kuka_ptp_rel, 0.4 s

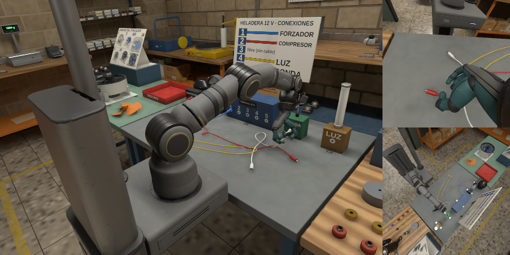R joints 13 63 20 52 -25 95 -130, 518 -95 66, 3 -54 -84, -78 51 -36, 13, tips 14 22 90, 14 57 91, 6 36 63. Torso joints 554. Base. Camera -263 -488 573, 57 69 -46, 74 -67 -9

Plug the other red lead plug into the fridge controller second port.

GRIP(12.8)
SET_base({forward 0.9, left -17.6, turn_left 0.00})
